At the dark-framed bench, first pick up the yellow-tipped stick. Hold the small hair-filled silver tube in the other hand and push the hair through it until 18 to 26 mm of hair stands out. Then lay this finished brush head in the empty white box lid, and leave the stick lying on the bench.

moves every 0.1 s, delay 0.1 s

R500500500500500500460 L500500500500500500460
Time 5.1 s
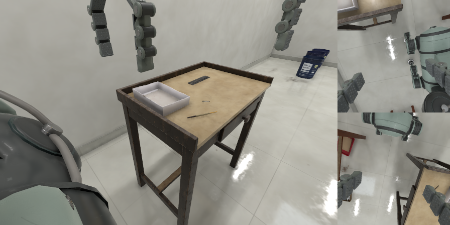C534 R551512296500600500430500572116e590467221 L480520317500600500570500429116e400479295

R500502503501504502460 L502503503500496500460
R500505507502511504460 L506507508500489500460
R500510513504519507500 L512513515500479500460e510492506
R499513518506526511460 L516517520500471500460e514489510
R499515521506530513460 L518520523500468500460e516490514
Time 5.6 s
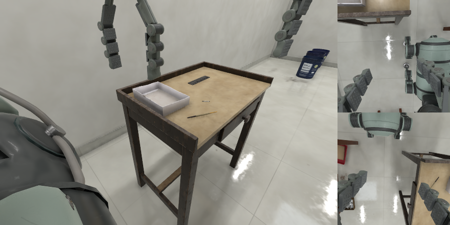C534 R551516300492600506448491585096e591468221 L484524322499600500585500447084e403476296

R500515521506532513460 L519520524500466500460e516497522
R499515522505532514460 L520521525500465499460e516500524
R499515522505531515463 L520521525501465499500e517499522
R499515522503531517500 L519520524501465499500e520495518
R499515522501530519500 L519521524501465499500e520496518
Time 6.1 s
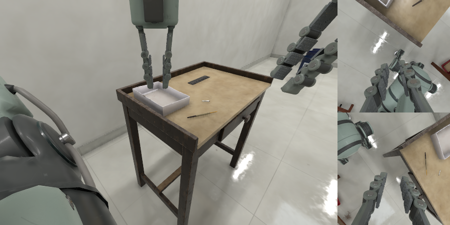C534 R550525313473593526516477596022e597471218 L495536337499600499599501517022e415472309

R499515522501529520500 L519521525501465500500e520500522
R500515521501529520500 L520521525501465499500e522499520
R499515521499528521500 L520520525501465499500e522500518
R499514522498527523500 L519520524500466499500e522502519
R500515522496526524500 L520521525500465499500e522506521
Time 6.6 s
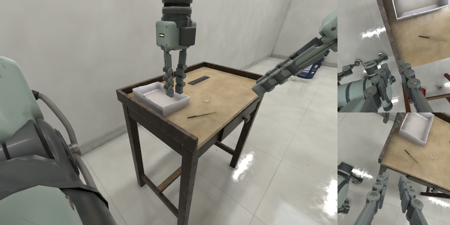C534 R550533325458579544569497572022e602476218 L506548350499600499568501574022e428472320

R500515521495525525500 L520521525501465499500e524504519
R499515521495523526500 L519521525501465499500e523506518
R500514521495523527500 L519520525501465499500e522510520
R500515522494522528500 L520521525501465499500e522512520
R499515522493520528500 L520521525501465499500e523513519
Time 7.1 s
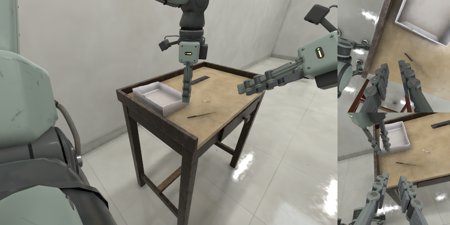C534 R549541336446562557584538538022e606484221 L515559363499600499514501599022e439475329

R499515522492517529500 L518523523500468499500e521515518
R499514521492515530500 L515526519500473499500e518516517
R500514521491515530500 L510525512501482499500e513512512
R500514520491514530500 L505523505e507508507
R499512516493511525500 L501515501e503505504
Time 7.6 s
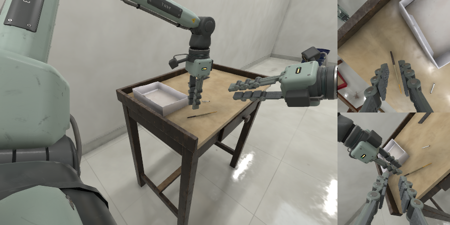C534 R549550349436537568551586501022e615507229 L523573372500600500467500594022e451482339

R501508513495509518500 L500506500e500502502
R500504507497505511500 L500501500500500500500e499501501
R499502502499502504500
L500500500
hold
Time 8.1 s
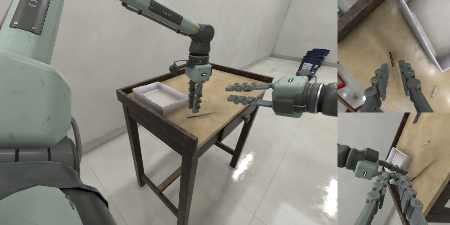C534 R549552353436529571534594492022e616516231 L523575372500600500467500594022e451483339

hold
L500501500
L500503499
L500505499
L500505499500500500494
L500505499
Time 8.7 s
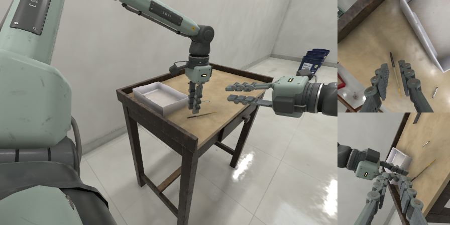C534 R549552353436529572534594493022e616516231 L523576372500600500467500594022e451484340

L500504499
L500504499
L500505499
L500505499
L500504500
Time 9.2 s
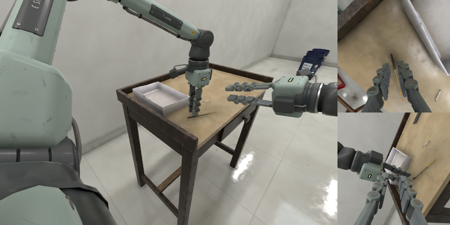C534 R549552353436529572534594493022e616516231 L523579371500600500467500594016e451484340

L500504500
L500505500
L500505500
L500504500
L500504500
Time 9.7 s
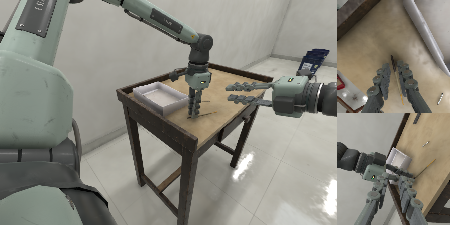C534 R549552353436529572534594493022e616516231 L523582371500600500467500594016e452485341

L500505500
L500505500
L500504500
L500500500
hold
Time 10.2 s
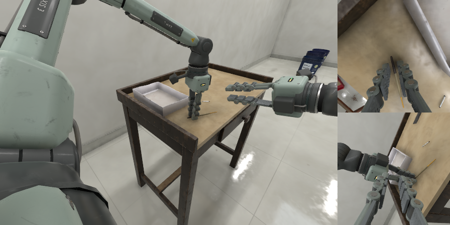C534 R549552353436529572534594493022e616516231 L523583371500600500467500594016e453485341

hold
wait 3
L500502500
L500503500501500499484
hold
L500503500500500500500
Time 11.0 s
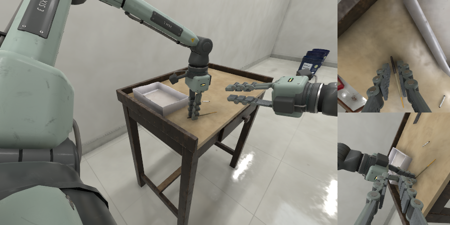C534 R549552353436529572534594493022e616516231 L523583371500600501467499594016e452485341

hold
hold
L500503501
hold
hold
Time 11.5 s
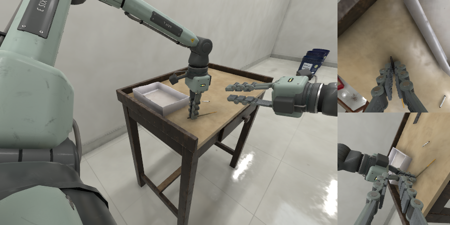C534 R549552353436529572534594493022e616516231 L523584371500600500467500594005e452485341

hold
hold
L500491501
L499479501499498499500
L497473501497491494500
R499500501 L494475502494483489500
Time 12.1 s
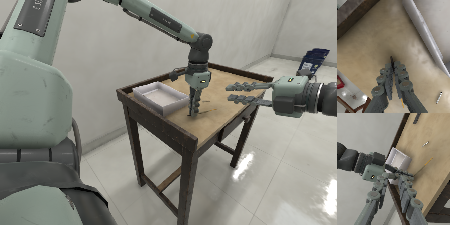C534 R549552353436529571534594493022e616516231 L523579371501600500466500594005e450484340

R493504508 L491482503491476486500
R486508516 L491488503489472484500
R478513526 L490492504487471483500
R472517533 L490491504486472484500
R470518535 L490491504484474485500
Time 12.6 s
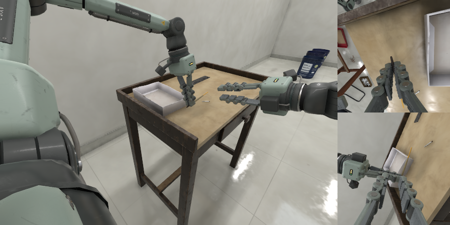C534 R543555359436529571534594493022e612518238 L518570373531595490432529568005e428492337

R471517533 L491491504483476486500
R475514529 L493493504486481489500
R480510523 L495496502491487493500
R485507518 L498498500496493497500
R488506514 L499499500499498499500
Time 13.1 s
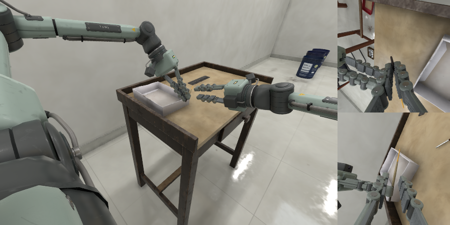C534 R528564377436529571534594493022e597527257 L514566375558580486423559525005e410509333

R494504508 L500500500
hold
hold
hold
R496502504 Le500504501
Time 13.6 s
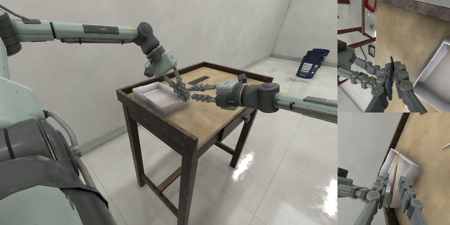C534 R525565380436529571534594493022e595528259 L514565375558580486423560524005e410509333

R493505508500500500492
R492505509
R495503508 L500500500
R497502504
R499501501
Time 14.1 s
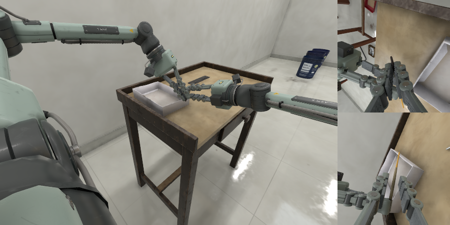C534 R522567384436529571535594493017e590530262 L514565375558580486423559524005e410510333

hold
R500500500500500500486
R500500500
hold
hold
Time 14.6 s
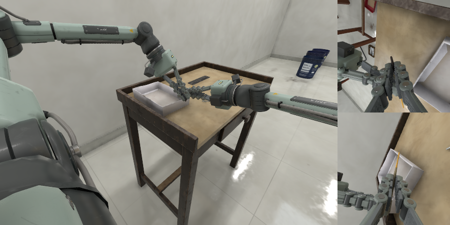C534 R522567384436529571534594493005e590530262 L514565375558580486423560524005e410510333

hold
hold
L500500500500500500516
hold
hold
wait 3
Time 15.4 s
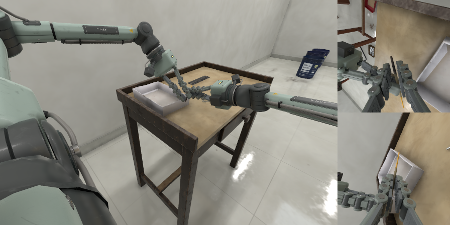C534 R522567384436529571535594493004e590530262 L514565375558580486423560524020e410510333

hold
hold
R500500500 L497496501
L493490502
L489482504499498501500
L486475507497496502500
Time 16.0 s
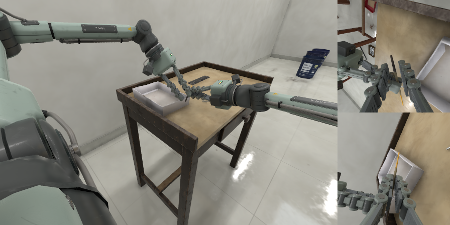C534 R522567384436529571534594493004e590530262 L512563375558580486423560524022e409510332

L492475512494490506500
L504482517490481511500
L514487518488475514500
L518488519488473514500
L517489518490474513500
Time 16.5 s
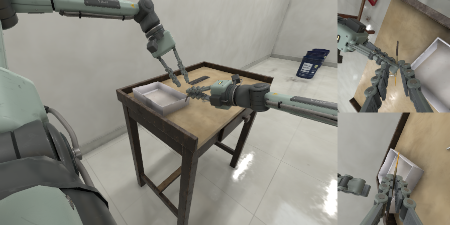C534 R522567384436529571534594493004e590530262 L512552382549586488413549494022e419494332

L515491515492478511500
L513493513493479509500
L513496514494478509500
L515502514495476510500e533493506
L518508512495475511500e529504512
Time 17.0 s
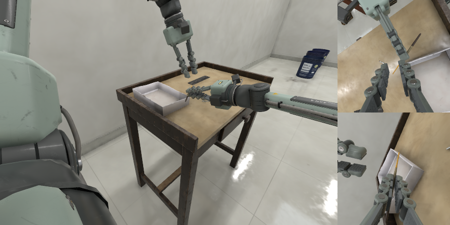C534 R522567384436529571535594493004e590530262 L521548392532594492420523445022e446478335

L518513510496476510500e527509513
L517515509497479508500e524510511
L518518508498478508500e525512511
L521522509498474510500e531515512
L524526510498470511500e538519513
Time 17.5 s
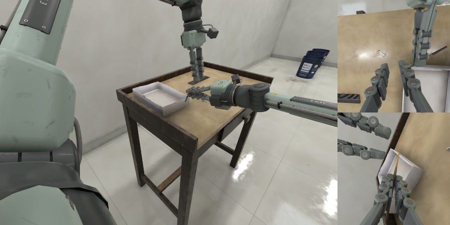C534 R522567384436529571535594493004e590530262 L531556397516599496450505414022e462485342

L525527511500469511500e541522511
L522529509501473509500e537522508
L516532506501481506500e527521507
L508531504500489503500e514519506
L502525502
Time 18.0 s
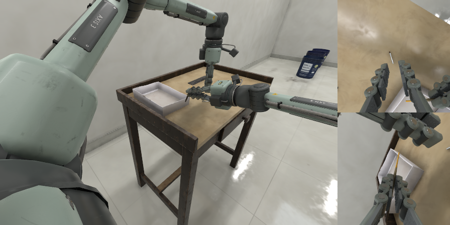C534 R522567384436529571535594493004e590530262 L542571401501600499492499400022e479495346

L500516500
L500506500
L500501500
hold
hold
L500501500
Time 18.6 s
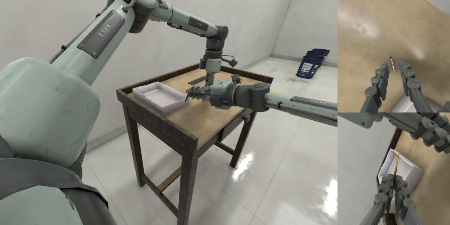C534 R522567384436529571535594493004e590530262 L542578402500600499495499400022e480498347

L500503501
L499504501
L499504501
L499504501501500500492
L500505502
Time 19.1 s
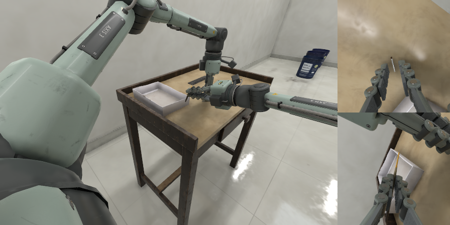C534 R522567384436529571535594493004e590530262 L542580402500600499495500400022e480499347

L500504501
L500504501
L499504501
L500505500500501500500
L500504500
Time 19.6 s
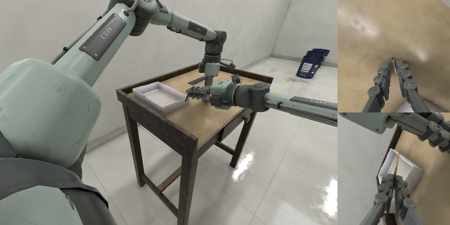C534 R522567384436529571535594493004e590530262 L542583403500600500495500400014e480500348

L500504500
L500504500
L500505500
L500501500
hold
hold
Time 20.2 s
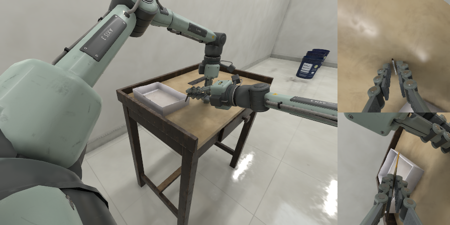C534 R522567384436529571535594493004e590530262 L542583403500600500494500400014e480500348

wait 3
L500502500
L500503500500500500493
L500504500500500500493
L500504500500500500493
hold
hold
L500504501500500500489
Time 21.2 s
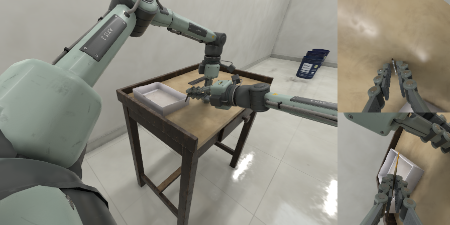C534 R522567384436529571535594493004e590530262 L542583403500600500494500400011e481500348

hold
hold
hold
hold
L500493500
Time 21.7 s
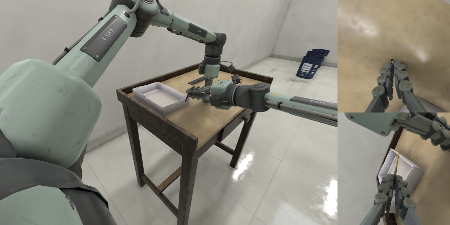C534 R522567384436529571535594493004e590530262 L542584403500600500494500400003e481500348

L499482501500499499500
L497471501499494497500
L494469502497488495500
L491479505494480492500
L488490507492474490500
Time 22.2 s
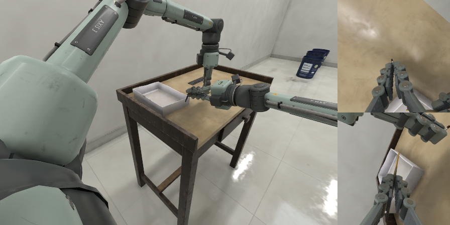C534 R522567384436529571534594493004e590530262 L540572404506600498508497400003e477496347

L486495508491471488500
L487494507491471488500e466505503
L486493507490471488500
L486494507488472489500
L486494508485473490500e481503499
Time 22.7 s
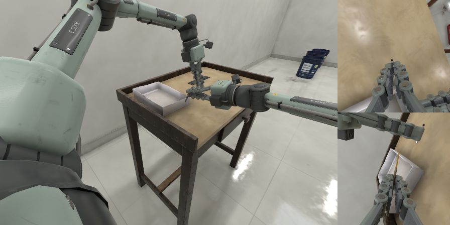C534 R522567384436529571534594493004e590530262 L533568407532594491556474421003e461498348

L487495507484473490500e490495497
L488495507484474490500e499485493
L488495506485476491500e507480492
R501500504 L490495506488482494500e510485494
R503500509 L493496504492488496500e507490495
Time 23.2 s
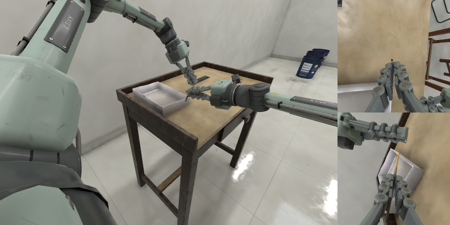C534 R522567384436529571534594493004e590530262 L526566411554583486576445466003e457493346

R503500510 L497498503496493498500e503495497
R503499508
R501499505
hold
hold
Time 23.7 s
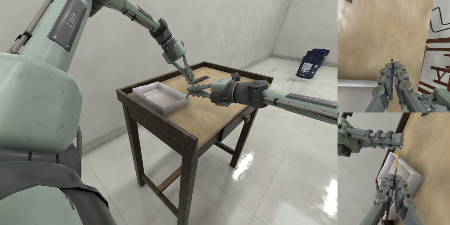C534 R523567388436529571534594493004e587531265 L524565412557581486577441476003e458491345

hold
R500502501
R500503503 L500500499500500499500
R500502503
R501500503 L500500500
R501500503
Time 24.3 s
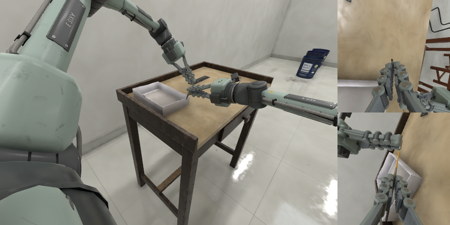C534 R523568389436529571534594493004e586532265 L524565412558580486577440476003e458491345

R501500503
R500500503
R500500503
R501500503
hold
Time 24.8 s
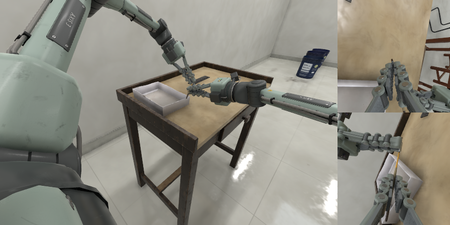C534 R523567390436529571535594493004e584532266 L524565412558580486577440476003e458491345

R500500501
hold
hold
hold
R501500501
R501500503
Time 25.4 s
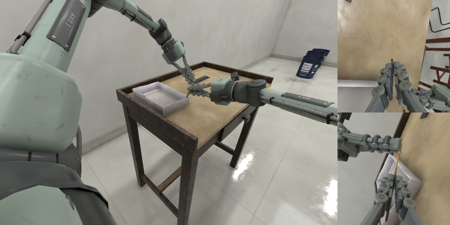C534 R524567391436529571535594493004e583532267 L524565412558580486577440476003e458491345

R501500505
R502500505
R502500505 L500500499
R503500506
R502500506
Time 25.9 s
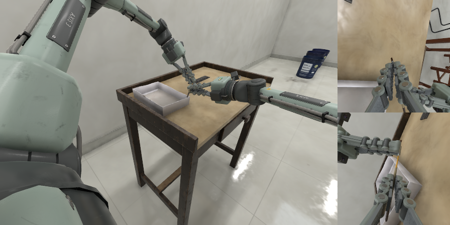C534 R524567393436529571534594493004e581533268 L524565412558580487577440476003e458491345

R503500506
R503500507
R503500507
R503500506
hold
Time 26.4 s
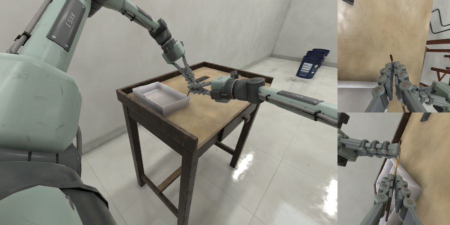C534 R525567395435529571534594493004e578534269 L524565413558580488577441476003e458491345

hold
hold
hold
hold
Re502508498
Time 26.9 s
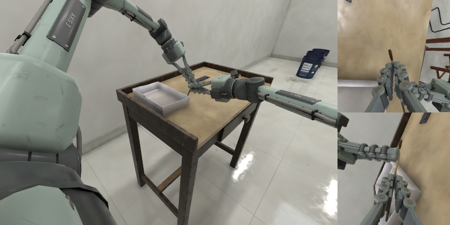C534 R525567396436529571534594493004e577534270 L524565412558580486577440476003e458491345

R500500500e502514498
Re501515499
Re501515497
Re500516498
Re498516500
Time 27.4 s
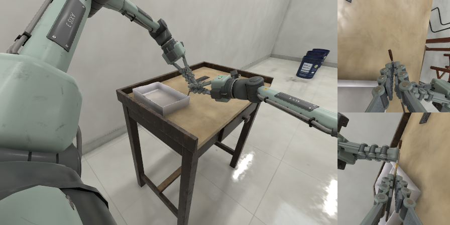C534 R525568396436529571535594493004e578541269 L524565412558580486577440476003e458491345

Re497516500
Re497516498
Re495517500
Re493518500
Re492517500
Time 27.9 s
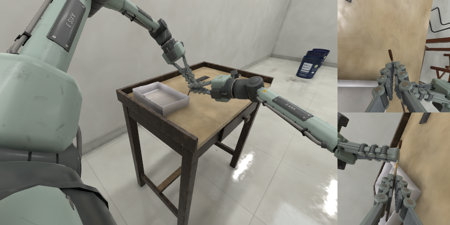C534 R525567396436529571535594493004e575551268 L524565412558580486577440476003e458491345

R500500499e495514498
R499500494e504510495
R497500489e512508492
R496500486
R495500484
